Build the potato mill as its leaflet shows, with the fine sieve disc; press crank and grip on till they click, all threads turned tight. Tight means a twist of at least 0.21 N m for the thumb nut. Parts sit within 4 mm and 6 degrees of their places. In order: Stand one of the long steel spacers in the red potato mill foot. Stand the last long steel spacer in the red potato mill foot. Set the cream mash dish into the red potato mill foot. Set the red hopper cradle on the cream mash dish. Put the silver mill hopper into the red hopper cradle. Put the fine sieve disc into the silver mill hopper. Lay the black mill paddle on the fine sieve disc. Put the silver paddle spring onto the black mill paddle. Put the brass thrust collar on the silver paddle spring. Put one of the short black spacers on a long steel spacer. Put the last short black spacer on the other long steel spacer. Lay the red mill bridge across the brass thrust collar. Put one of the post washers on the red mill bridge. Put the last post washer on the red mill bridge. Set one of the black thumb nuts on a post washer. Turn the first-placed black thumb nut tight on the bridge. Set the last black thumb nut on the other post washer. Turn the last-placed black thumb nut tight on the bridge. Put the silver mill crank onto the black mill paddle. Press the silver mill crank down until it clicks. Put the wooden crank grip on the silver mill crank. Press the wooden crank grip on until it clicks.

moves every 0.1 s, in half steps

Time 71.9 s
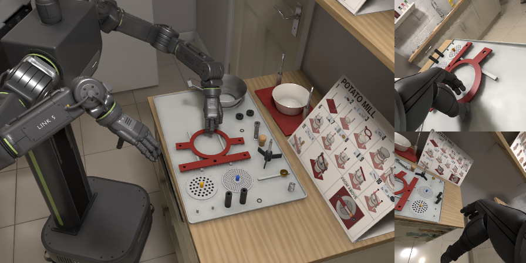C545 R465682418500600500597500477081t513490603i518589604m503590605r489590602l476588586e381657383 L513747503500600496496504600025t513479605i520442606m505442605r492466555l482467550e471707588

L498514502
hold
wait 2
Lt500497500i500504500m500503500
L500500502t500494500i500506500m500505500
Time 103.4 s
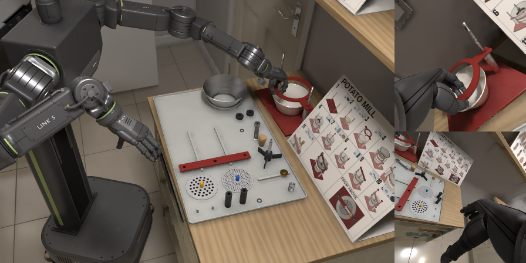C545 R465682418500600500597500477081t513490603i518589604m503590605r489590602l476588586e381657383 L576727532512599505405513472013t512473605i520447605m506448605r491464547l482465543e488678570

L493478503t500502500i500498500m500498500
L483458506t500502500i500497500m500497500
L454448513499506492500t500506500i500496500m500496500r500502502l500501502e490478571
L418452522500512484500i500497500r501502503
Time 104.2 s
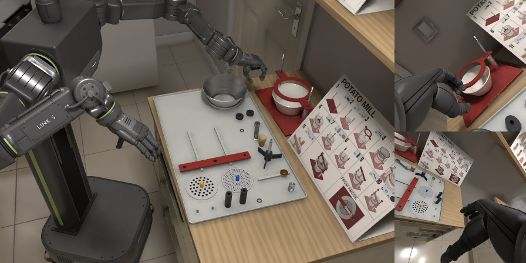C545 R465682418500600500597500477081t513490603i518589604m503590605r489590602l476588586e381657383 L553717538531595503406531486025t513479604i520442605m506442605r491466552l481467547e479677600

L366516535501528468500e418508603
L366522535501530468500r500500502l501501502e414506593
L366526535501528468500r500500502e411506582
L368530533500528470500l500500501
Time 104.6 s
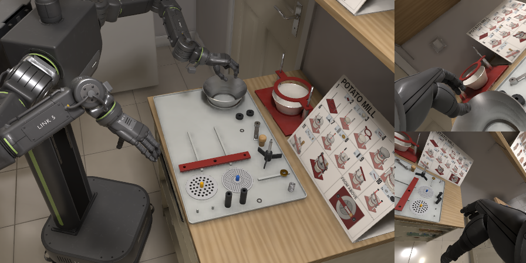C545 R465682418500600500597500477081t513490603i518589604m503590605r489590602l476588586e381656383 L531720545551586496414551502025t513480604i520442605m506442605r492466554l482468549e464678618

L372534532500524472500
L383536530501522478500
L408534523500514484500l500500501
L435530517499508492500
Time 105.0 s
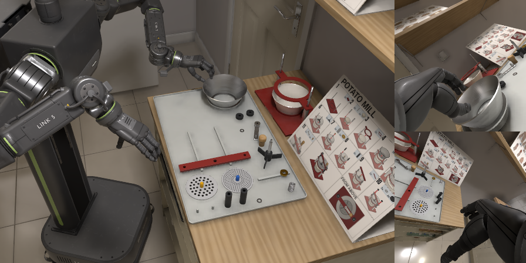C545 R465682418500600500597500477081t513490603i518589604m503590605r489590602l476588586e381656383 L510726550562578489424563513025t513480604i520442605m506442605r492466555l482468550e450678627

L464522509
hold
L494504501
hold
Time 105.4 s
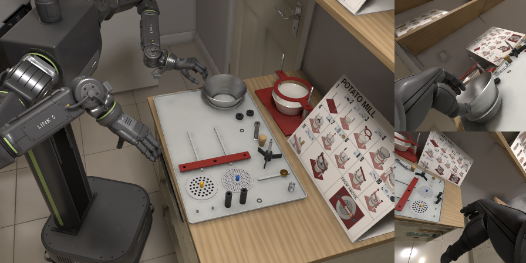C545 R465682418500600500597500477081t513490603i518589604m503590605r489590602l476588586e381656383 L506728551563577488425564514025t513480604i520442605m506442605r492466555l482468550e448679628

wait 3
L500500500
hold
hold
L498500500
hold
hold
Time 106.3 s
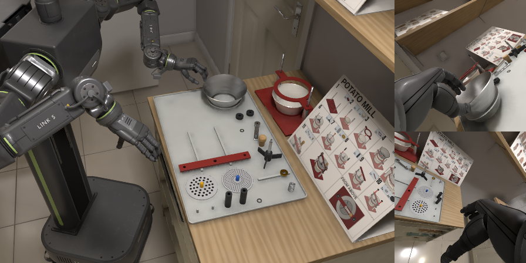C545 R465682418500600500597500477081t513490603i518589604m503590605r489590602l476588586e381656383 L506729551563577488424564514025t513480604i520442605m506442605r492466555l482468550e448679628

L506512499t500501500i499498500m500498500
L514526498
L521538497
L523540497502500500500t500501500
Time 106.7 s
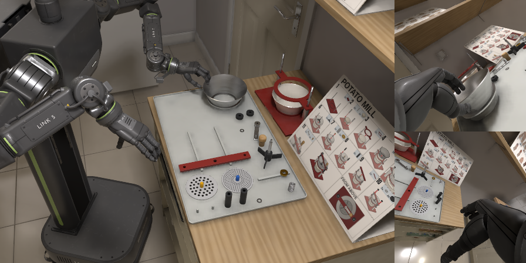C545 R465682418500600500597500477081t513490603i518589604m503590605r489590602l476588586e381656383 L509734551563577488425564514027t513480604i519440605m506440605r492466555l482468550e450681626

L519536497
L512526498
hold
L500504500
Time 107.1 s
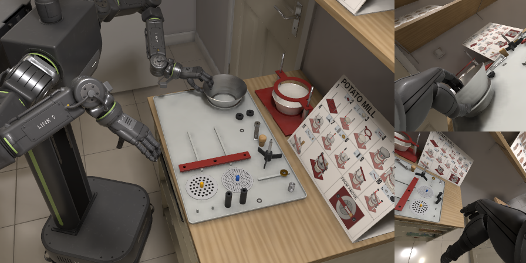C545 R465682418500600500597500477081t513490603i518589604m503590605r489590602l476588586e381656383 L511738550563577488424564514028t513481604i519440605m506440605r492466555l482468550e452684624

hold
hold
L500500500t500495500i500504500m500504500
L502502500
Lt500495500i500504500m500504500e508496497
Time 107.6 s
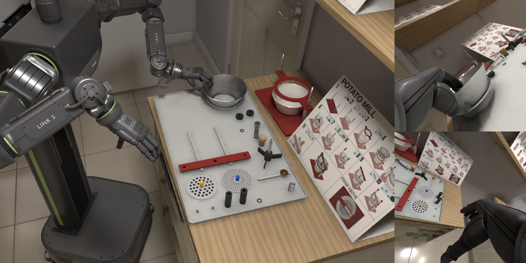C545 R465682418500600500597500477081t513490603i518589604m503590605r489590602l476588586e381656383 L512739550563577488424564514021t513477604i519444605m506444605r492466555l482468550e452684624

Lt500496500i500504500m500504500
Lt500496500i500504500m500504500
Lt500496500i500504500m500504500
Lt500496500i500504500m500504500
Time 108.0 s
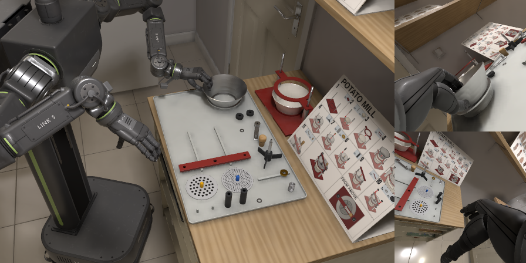C545 R465682418500600500597500477081t513490603i518589604m503590605r489590602l476588586e381656383 L512739550563577488424564514012t513472604i519448605m506448605r492466555l482468550e453684624

Lt500496500i500504500m500504500
Lt500496500i500505500m500505500
Li500505500m500505500
Lt500501500i500505500m500505500
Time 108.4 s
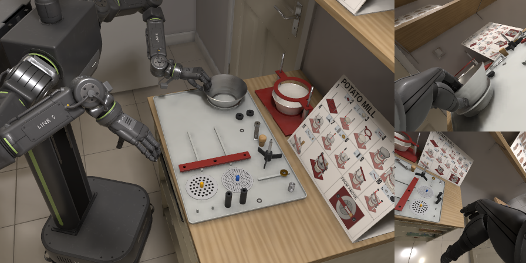C545 R465682418500600500597500477081t513490603i518589604m503590605r489590602l476588586e381656383 L512739550563577488424564514003t513470605i520454605m506454605r492466555l482468550e453684624

Li500505500m500505500
Lt500495498i500501499m499501499
Lt502480493i498507496m499506496r500500498l500499499
Lt504468484i497513493m498513492l501500498
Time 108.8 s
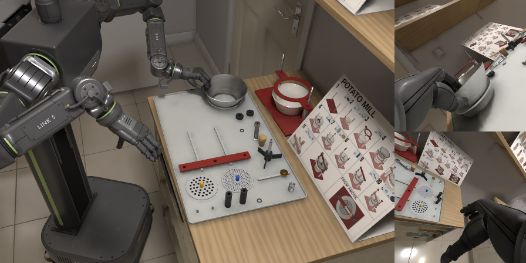C545 R465682418500600500597500477081t513490603i518589604m503590605r489590602l476588586e381656383 L512739550563577488424564514000t513467604i519456605m505456604r492466554l482467550e453684624

Lt506464478i496518490m499517489r500500497
Lt505466478l501500498
L498494502r500500498l501500498
L500478500t505467479i496519490m498518488r500500498
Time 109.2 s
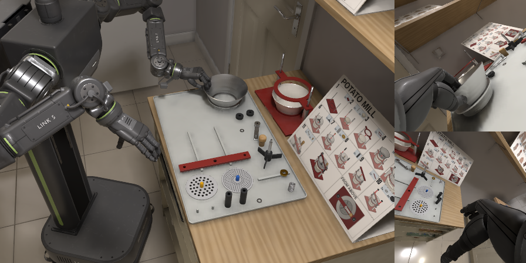C545 R465682418500600500597500477081t513490603i518589604m503590605r489590602l476588586e381656383 L512738550563577488424564514000t513465603i519456605m505456605r492466552l483467547e453684624

L504456501498500498500m499518488r500500498l500500498
L523428497
L543410494r500500498l500500498
L566402491499498496500
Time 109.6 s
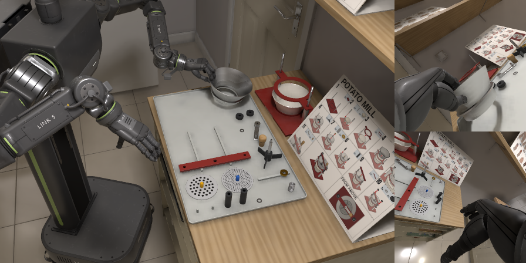C545 R465682418500600500597500477081t513490603i518589604m503590605r489590602l476588586e381656383 L517726549563577488425564514000t513465603i519456605m505456605r492466550l482467545e453679626

L580404489
L591408487497498495500i496519489r500499498l500499499
L595414485497498495500e540480477
L601422486497496493500e547482470
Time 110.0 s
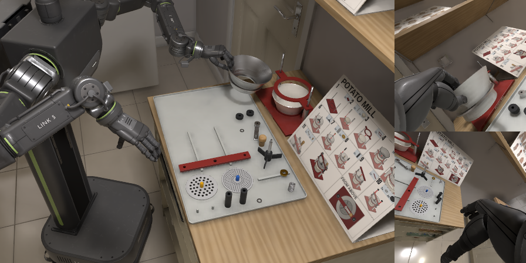C545 R465682418500600500597500477081t513490603i518589604m503590605r489590602l476588586e381656383 L534710546564575488425566512000t513465603i519456605m505456605r492465548l482466544e457676623

L605428485e552486463
L609438484497496493500e555488457
L613448484
L617464485497496493500
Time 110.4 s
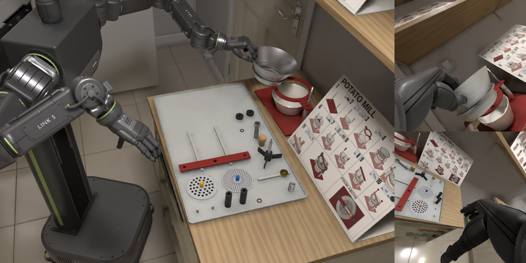C545 R465682418500600500597500477081t513490603i518589604m503590605r489590602l476588586e381656383 L555700543566574488427567509000t513465603i519456605m505456605r492465548l482466544e467673616

L617484485
L601518486
L578548489499498496500
L548560493
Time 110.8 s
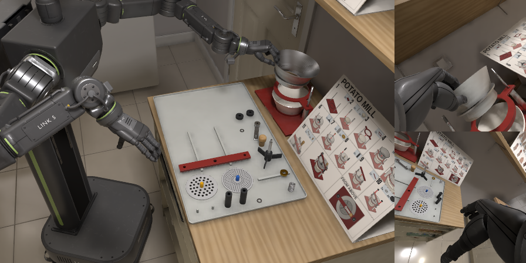C545 R465682418500600500597500477081t513490603i518589604m503590605r489590602l476588586e381657383 L573704540568573488428569508000t513465603i519456605m505456605r492465548l482466544e475676605

L521554497e512528471
L504536501
hold
hold
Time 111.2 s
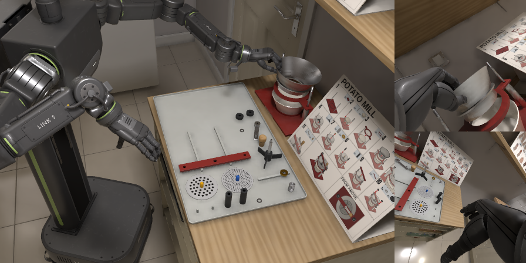C545 R465682418500600500597500477081t513490603i518589604m503590605r489590602l476588586e380656383 L574710540568572488428569507000t512465603i519456605m505456605r492465548l482466544e477679602

hold
hold
L496500499499500494500
L494502497500500488500
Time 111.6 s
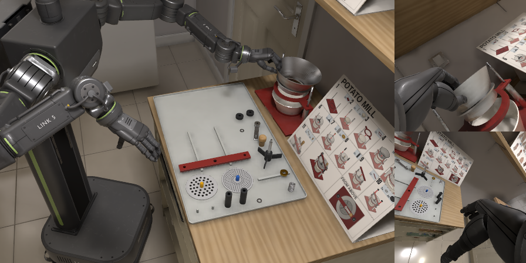C545 R465682418500600500597500477081t513490603i518589604m503590605r489590602l476588586e381656383 L574710540569571488429570507000t512465603i519456605m505456605r492465548l482466544e477680602

L492504497498500486500
L494502497498500488500
L494502497499500492500t505468480m498519487r500499499l500499499
hold
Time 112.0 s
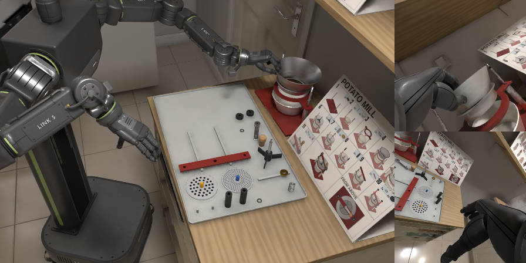C545 R465682418500600500597500477081t513490603i518589604m503590605r489590602l476588586e381656383 L574711539574566487434575507000t512465603i519456605m505456605r492465547l482466543e476683601

hold
hold
L498496502498500498500
L498500502
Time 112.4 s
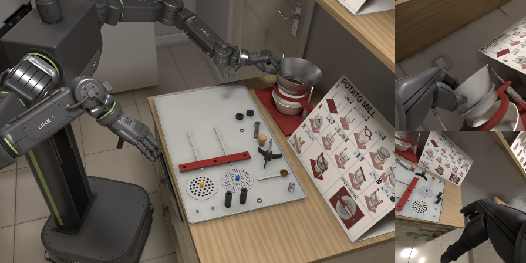C545 R465682418500600500597500477081t513490603i518589604m503590605r489590602l476588586e381656383 L574711539574566487434575507000t512465603i519456605m506456605r492464547l482465543e476683601

L499502504499498496500
L497506504
L498508502
L498508500
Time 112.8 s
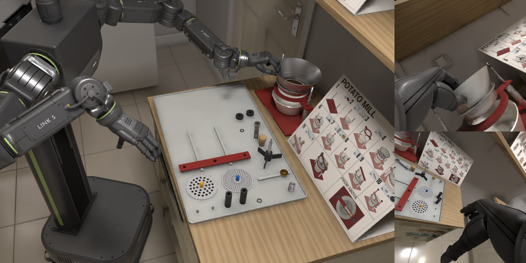C545 R465682418500600500597500477081t513490603i518589604m503590605r489590602l476588586e381656383 L574712539575565488435576506000t512465603i519456605m506456605r492464547l482465543e476684601

L500510500
L502510502
L500510502
L498508502501500496500
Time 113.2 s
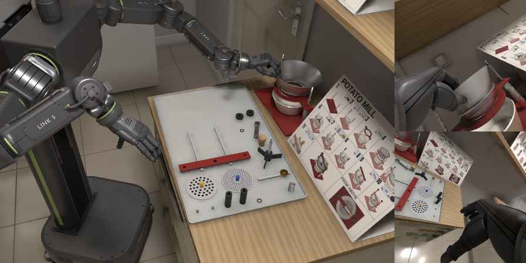C545 R465682418500600500597500477081t513490603i518589604m503590605r489590602l476588586e381656383 L575715539575565488435576506000t512465603i519456605m506456605r492464547l482465543e476686600

L496510501499500494500
L494510501499500494500
L494512501499500494500
L494510501499500492500
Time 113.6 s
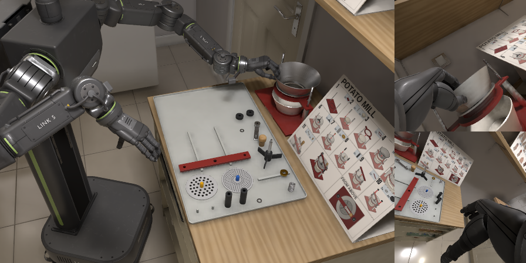C545 R465682418500600500597500477081t513490603i518589604m503590605r489590602l476588586e381656383 L574717540577563487438578506000t512465603i519456605m506456605r492464547l482465543e475688600

L496510501499500492500
L494512501499500494500
L496512501
L496510501
